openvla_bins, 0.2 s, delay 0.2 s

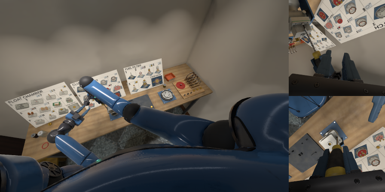R -323 45 733, 1 54 84, -100 -7 6, 30. L -425 88 702, 31 -61 73, -72 -65 -24, 28. Base. Camera 914, 0 -54 -84

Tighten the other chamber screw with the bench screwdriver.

128 128 128 128 160 178 1 128 128 128 128 128 128 77 128 128 128
